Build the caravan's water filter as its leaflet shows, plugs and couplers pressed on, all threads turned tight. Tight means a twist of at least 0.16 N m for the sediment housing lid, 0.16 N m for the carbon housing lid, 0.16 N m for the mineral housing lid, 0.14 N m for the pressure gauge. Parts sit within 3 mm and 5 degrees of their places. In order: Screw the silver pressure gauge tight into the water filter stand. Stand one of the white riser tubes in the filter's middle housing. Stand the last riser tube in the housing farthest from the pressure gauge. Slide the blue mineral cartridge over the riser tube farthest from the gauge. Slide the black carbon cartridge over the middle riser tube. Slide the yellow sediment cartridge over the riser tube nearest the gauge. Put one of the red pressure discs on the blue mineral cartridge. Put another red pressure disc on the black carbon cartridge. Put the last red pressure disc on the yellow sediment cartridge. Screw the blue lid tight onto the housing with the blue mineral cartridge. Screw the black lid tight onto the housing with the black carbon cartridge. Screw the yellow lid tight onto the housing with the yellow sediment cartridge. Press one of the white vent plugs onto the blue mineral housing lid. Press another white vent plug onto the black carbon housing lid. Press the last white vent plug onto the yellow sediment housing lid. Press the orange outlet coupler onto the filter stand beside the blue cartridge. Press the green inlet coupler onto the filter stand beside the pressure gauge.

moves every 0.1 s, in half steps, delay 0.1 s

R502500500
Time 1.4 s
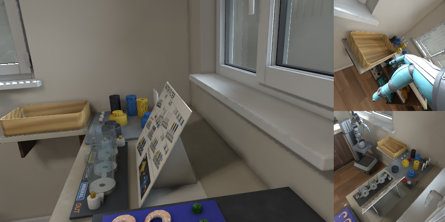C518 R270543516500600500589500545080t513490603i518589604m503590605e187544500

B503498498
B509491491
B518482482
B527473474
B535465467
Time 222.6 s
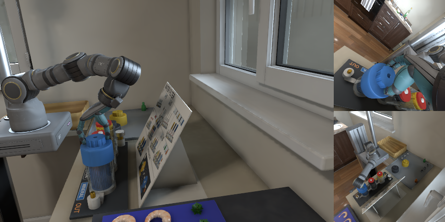C518 R446570411500600500401500511047t496510602i523569605m504571606e422525471

Rt504492500i499505500m500506500
R500500502500502500500t509489501i496511500m500510499
R500500500t511490501i495513499m499510499
Rt510494502i496507500m499505500
Rt507498501i498501500m499501500
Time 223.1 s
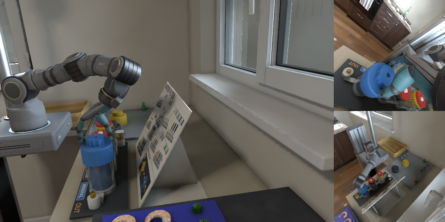C518 R446570411500600500401500512071t508498604i519582605m504582605e422525470

Rm500499500
Rt503500500
hold
Rt501500500
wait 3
R500492500500498500500
R500468500500494500500
R500436506500486500500
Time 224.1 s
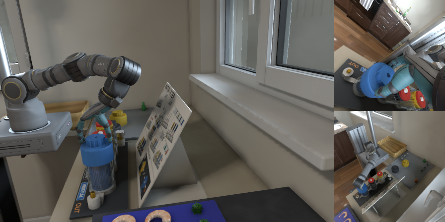C518 R446569411500600500401500511070t512498604i518580605m504581605e421524470

R499402520500468500500
R495388540500448500500
R491400576500432500500
R485428607500424500500
R482468629500418502500
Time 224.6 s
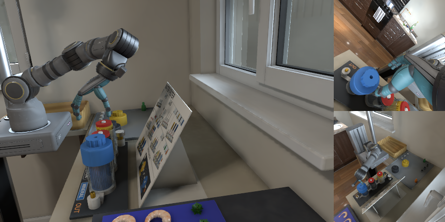C518 R445549420501600500402501478070t512498604i518580605m504581605e416511490

R477500637500416502500e403450674
R477526639500412502500e384462659
R479540639500410500500e367472638
R481548637500408500500
R481554635500408502500
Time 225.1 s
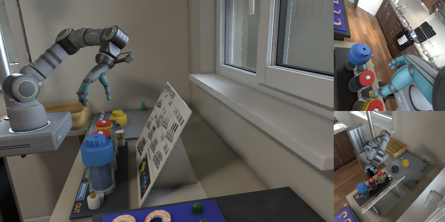C518 R441551450501600500436501423070t512498604i518580605m504581605e391502523

R482560631500408502500
R482564629500408502500
R482564629500410500500
R482566629502410500500
R482566627502412500500
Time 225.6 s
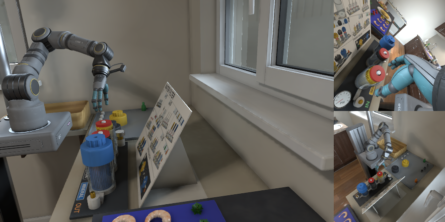C518 R437565479500600499501499400070t512498604i518580605m504581605e359500532

R482568625502414500500
R484566625500418500500
R484564625502422500500
R484558617502430500500
R485550603502442500500
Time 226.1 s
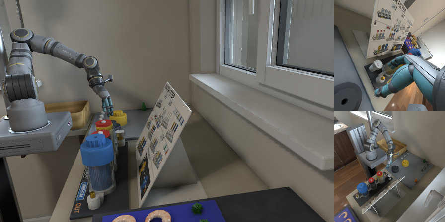C518 R433580507500600499561499421070t512498604i518580605m504581605e343499529

R489536581502456500500
R494524558502470500500
R498512530
R499504512
hold
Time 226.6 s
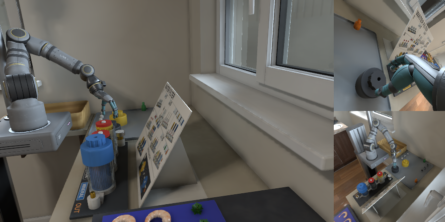C518 R430586522500600500580500440070t512498604i518580605m504581605e340499528

hold
hold
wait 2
R502500494
R504500494
hold
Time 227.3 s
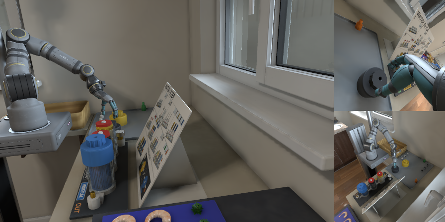C518 R430586521500600500580500440070t512498604i518580605m504581605e340499528

hold
hold
R500514496
R502530496
R502542496
R502542496
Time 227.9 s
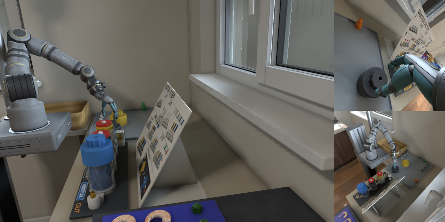C518 R430589521500600500580500440070t512498604i518580605m504581605e342501530

R500538498500498500500
R500534498
R500522498
hold
hold
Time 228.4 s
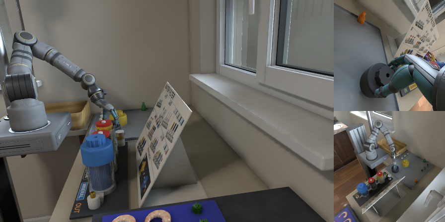C518 R430597521500600500580500440070t512498604i518580605m504581605e345503532

hold
R502500498t500503500i500497500m500497500
Rt500509500i500491500m500492500
Rt500512500i500488500m500488500
Rt500512500i500488500m500488500
Rt500502500i500499500m500499500
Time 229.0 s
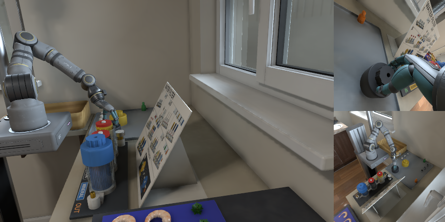C518 R430597521500600500580500440051t513507605i518570605m504571605e345503533

Rt501509500i500495500m500500499
Rt501520498i499488499m500497499
Rt502527495i499483497m500493498
Rt502525495m500493499
Rt502527493i499479496m500489498
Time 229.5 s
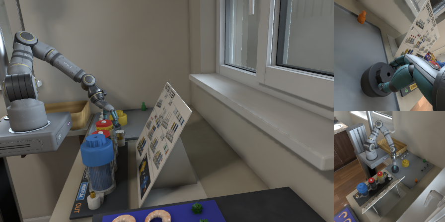C518 R430597521500600500580500440046t513511605i518570605m503570605e345503533

Rt502527494
hold
Rm501491499
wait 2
Re517480489
Re529466480
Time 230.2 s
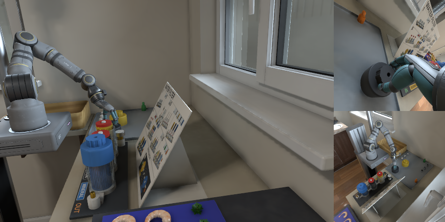C518 R430597521500600500580500440046t513510605i517569605m503569605e346502532

Re538458470
Re538460468
Re540462469
Re540464467
Re542466467
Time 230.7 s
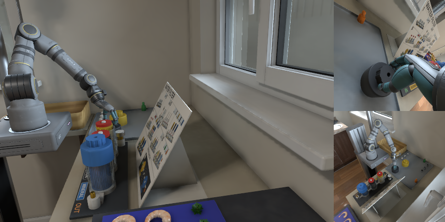C518 R430597521500600500580500440046t513510605i517569605m503569605e354493526

Re544470463
Re544472463
hold
R502498498
hold
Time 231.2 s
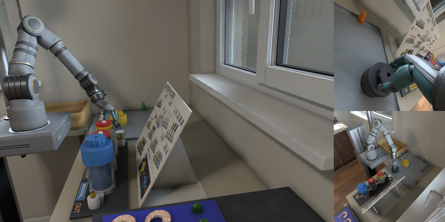C518 R430597521500600500580500440046t513510605i517569605m503569605e361488520

hold
hold
R506470498500488500500
R512442495500476500500
R517426489500466500500
R519430483500460500500
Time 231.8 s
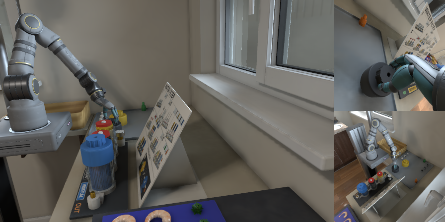C518 R432591521500600500585500448046t513510605i517569605m503569605e361483510

R519434481500458500500
R517438479500456502500e562474308
R520438469500450502500e571502270
R529430458500442500500e539532272
R533420448502432498500e495556291
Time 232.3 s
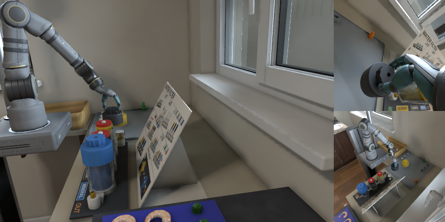C518 R435577516499600500598501479046t513510605i517569605m503569605e371479468

R536414434502422498500e467584303
R537414420500412498500e464618309
R540420404500404498500e477654324
R539428396500398498500
R535440390500394500500e510644406
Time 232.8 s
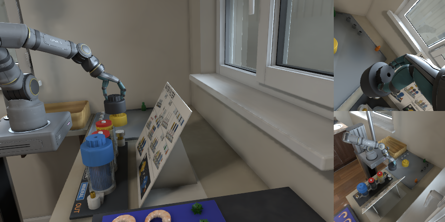C518 R443558499500600500591500541046t513510605i517569605m503569605e366506428

R531450386500394500500e521596451
R530460382500394500500e533546484
R528464380500394500500e548510503
R522472373500394500500e561492516
R518480369500394498500e572482527
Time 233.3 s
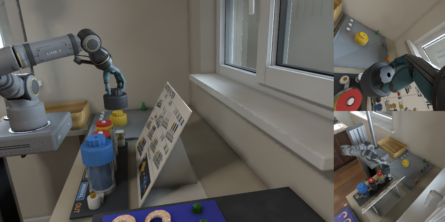C518 R450549473499600500535500594046t513510605i517569605m503569605e373518423

R509494364500394498500t501528494i500480497e576478535
R497506366498398498500e574476539
R478524380498406500500e552480531
R462538403496418500500e525484520
R454542437496438500500e502488506
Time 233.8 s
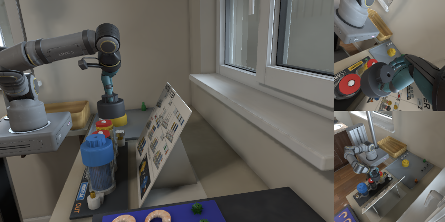C518 R449551445500600502461499592046t511510605i519569605m504569605e386515429

R458536467496456500500e486486501
R471522488498474500500e488488501
R486510499
hold
hold
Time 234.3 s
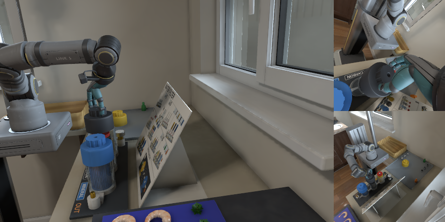C518 R442557438500600501438500579046t511510605i519569605m504569605e383513429

R502498500498500502500
Rt503528494
R502502500498492500500
R500512502500470500500e515492511
R500522502500446500500e525494516
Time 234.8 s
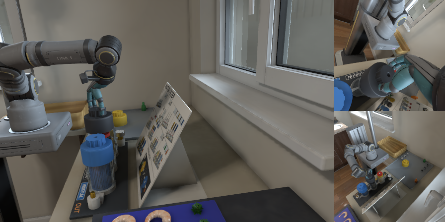C518 R442557438500600500436500577046t511510605i519569605m504569605e384513429

R500528502500428500500e532482526
R500532500500428500500t504528494e530482528
R500530500500446500500
R500532500500468500500
R500530500500486500500
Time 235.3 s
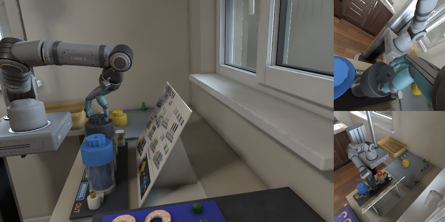C518 R442564438500600500408500539046t513510605i519569605m504569605e390511434

R500528500
hold
R500508502500512500500
R500502500500542500500
R498500498500576500500
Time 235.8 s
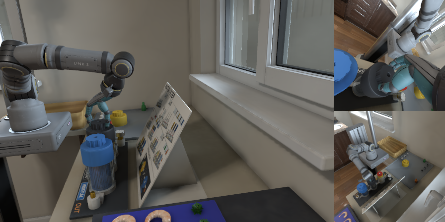C518 R442568439500600500410500544046t512510605i519569605m504569605e390512433

R498500498500608500500e451486483
R498500500500628500500
R498500500500638500500
R498500502500640500500
R498500502502640500500e397442515
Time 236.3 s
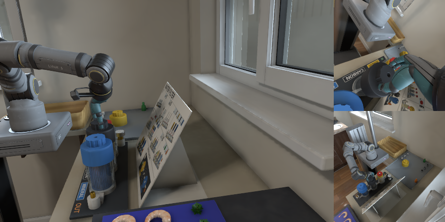C518 R442568439501600499480501598046t512510605i519569605m504569605e375507429

R498500504502640500500
R500500504502642500500t505528493i498480496m500491498
R500500504502642500500
R500498504502642500500e441414604
R502498504502640500500
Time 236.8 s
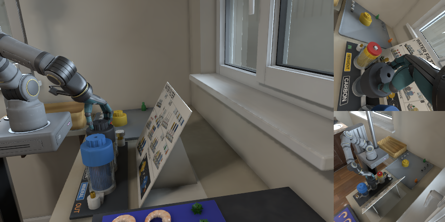C518 R442568439500600500575500566046t512510604i517568605m503568605e356491442

R504498504502640500500
R502498504500630500500
R502500504500606500500e524458624
R502502504500582502500
R502500502502566500500
